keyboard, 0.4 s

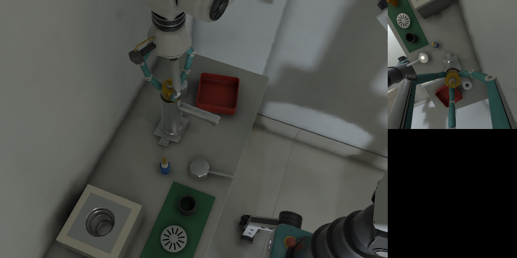R -26 666 493, 0 100 0, -27 0 96, 34, tips 0 -22 198, 20 13 199, -21 11 199. Base. Camera 840, 3 86 50, 100 -4 0

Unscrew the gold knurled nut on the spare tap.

> w1 q51 x15 thumb 0 -2 0 index 1 0 -1 middle 0 1 0
